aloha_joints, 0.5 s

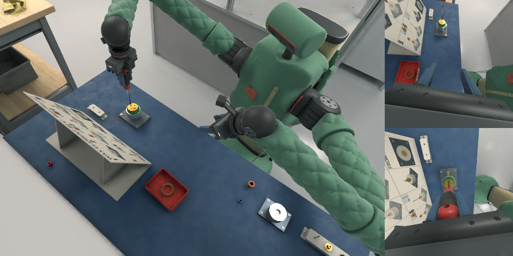R joints -38 121 61 114 118 -95 -58, 632 -340 233, 0 0 -100, -96 -30 0, 32. L joints 105 49 -72 125 -58 66 -8, 547 30 271, 1 -66 -75, -100 -1 0, 58. Torso joints 453. Base. Camera 936 283 900, -43 -36 -82, -73 68 8
[1.832, 0.861, -1.249, 2.181, -1.018, 1.160, -0.148, 0.53, -0.671, 2.104, 1.059, 1.985, 2.063, -1.666, -1.014, 0.29, 0.453, 0.000, 0.000, 0.000]

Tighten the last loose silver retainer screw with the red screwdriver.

[1.833, 0.861, -1.249, 2.181, -1.017, 1.161, -0.148, 0.53, -0.758, 2.084, 1.170, 1.981, 2.039, -1.713, -2.092, 0.00, 0.453, 0.000, 0.000, 0.000]
